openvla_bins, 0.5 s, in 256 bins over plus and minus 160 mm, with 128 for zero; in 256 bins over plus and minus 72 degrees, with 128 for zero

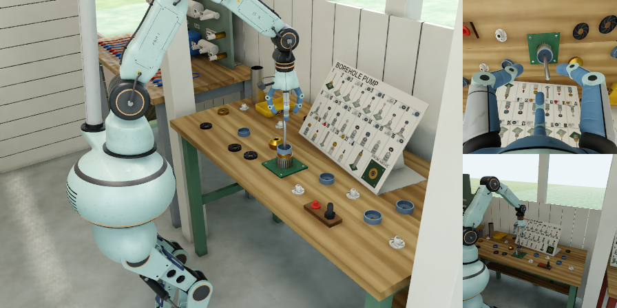R 179 -140 1584, 6 87 49, 3 -49 87, 62, tips 0 -39 147, 34 20 147, -34 20 146. Base. Camera 880, -6 -87 -49

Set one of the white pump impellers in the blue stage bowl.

142 194 94 128 128 128 113 128 128 128 128 128 128 128 128 128 128 128 128
